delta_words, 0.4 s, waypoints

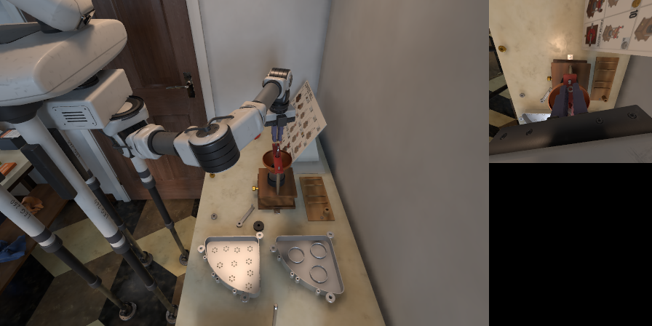R 94 533 726, 0 100 0, 97 0 24, 10. Base. Camera 786, -3 67 74, 100 5 0

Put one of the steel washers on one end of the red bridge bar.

R left 1 down 5 away 1 close 10 B500500500
